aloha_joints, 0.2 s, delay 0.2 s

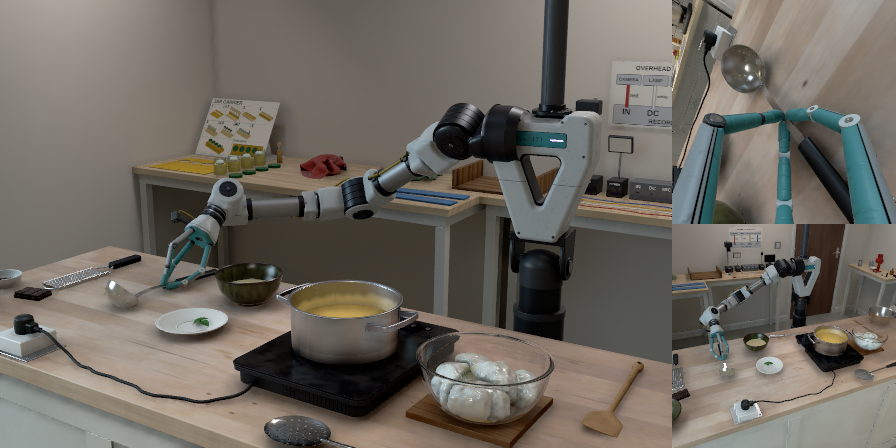R joints 155 129 -131 68 -82 55 -61, 442 -774 19, 82 -2 -57, -57 2 -82, 4, tips 0 -8 199, 8 4 198, -7 4 198. Torso joints 382. Base. Camera 1854 543 646, -83 -50 -25, -51 86 -1
[2.701, 2.246, -2.290, 1.183, -1.427, 0.960, -1.061, 0.02, 0.000, -0.008, 0.199, 0.008, 0.004, 0.198, -0.007, 0.004, 0.198, 0.382, 0.000, 0.000, 0.000]

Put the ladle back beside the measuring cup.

[2.703, 2.244, -2.290, 1.178, -1.426, 0.963, -1.063, 0.02, 0.000, -0.009, 0.199, 0.009, 0.004, 0.198, -0.008, 0.004, 0.198, 0.381, 0.000, 0.000, 0.000]
